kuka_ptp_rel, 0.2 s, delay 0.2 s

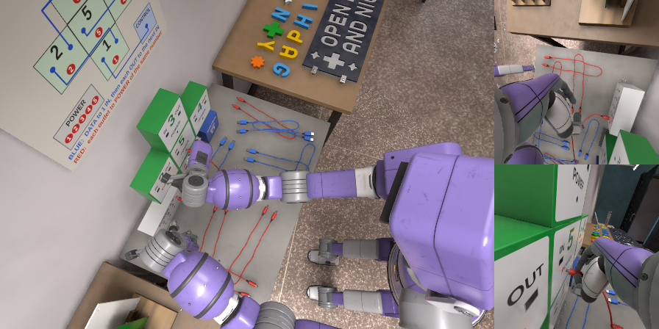R joints 74 3 -16 60 -45 -102 108, 651 -314 190, 37 -35 -86, -26 -93 27, 1, tips 16 35 106, 19 57 108, 7 45 63, -10 43 56. L joints 101 -2 -50 42 63 -98 157, 636 -51 230, 27 -70 -67, 44 -53 73, 11, tips 17 -28 106, 17 -66 108, 6 -43 75, -10 -40 66. Torso joints 441. Base. Camera 425 57 1094, 4 -35 -93, -99 -10 -1

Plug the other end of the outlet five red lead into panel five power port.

R: PTP_REL {A1 2.24, A2 -0.85, A3 0.31, A4 -4.87, A5 -0.41, A6 0.76, A7 2.94}
R: GRIP(0.3)
L: PTP_REL {A1 0.12, A2 -0.14, A3 -0.01, A4 -0.52, A5 0.00, A6 0.13, A7 -0.28}
L: GRIP(11.5)
